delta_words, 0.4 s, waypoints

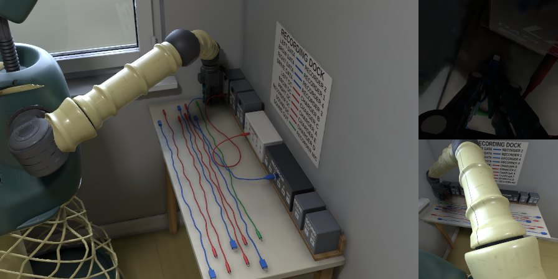R 1 1126 1853, 0 100 1, 39 1 -92, 11. Base. Camera 1904, 0 59 81, 100 0 0

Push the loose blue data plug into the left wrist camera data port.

R right 1 up 32 away 7 cw 6 close 11 B500500500
